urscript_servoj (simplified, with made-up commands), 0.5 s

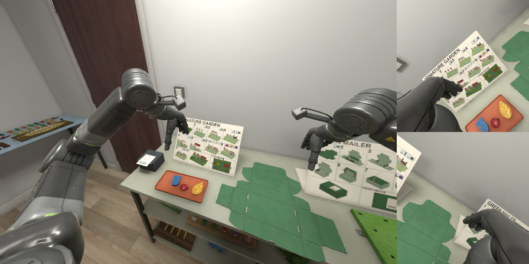R joints 99 31 -76 91 -115 88 -124, 568 -122 1127, 0 0 -100, 100 0 0, 96, tips 15 -12 123, 21 106 124, 4 106 125, -13 107 122, -28 104 102. L joints 80 64 -39 120 76 -105 45, 415 302 1163, 0 0 -100, -100 0 0, 96, tips 15 12 123, 21 -106 124, 4 -106 125, -13 -107 122, -28 -104 102. Torso joints 304. Base. Head 27 28. Camera 89 41 1421, 77 41 -49, 46 -89 -2
right: servoj([1.7337, 0.5497, -1.3208, 1.5818, -2.0069, 1.5397, -2.1585])
right: rq_move(0)
right: set_thumb([0.015, -0.012, 0.123])
right: set_index([0.021, 0.106, 0.124])
right: set_middle([0.004, 0.106, 0.125])
right: set_ring([-0.013, 0.107, 0.122])
right: set_little([-0.028, 0.104, 0.102])
left: servoj([1.4034, 1.1115, -0.6723, 2.0878, 1.3237, -1.8260, 0.7841])
left: rq_move(0)
left: set_thumb([0.015, 0.012, 0.123])
left: set_index([0.021, -0.106, 0.124])
left: set_middle([0.004, -0.106, 0.125])
left: set_ring([-0.013, -0.107, 0.122])
left: set_little([-0.028, -0.104, 0.102])
set_torso([0.304])
set_base([0.000, 0.000, 0.0000])
set_head([0.4800, 0.4859])

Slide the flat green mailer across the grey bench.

right: servoj([1.7349, 0.5494, -1.3208, 1.5848, -2.0071, 1.5419, -2.1559])
left: servoj([1.4024, 1.1151, -0.6702, 2.0896, 1.3264, -1.8248, 0.7838])
set_base([0.039, -0.107, 0.0969])
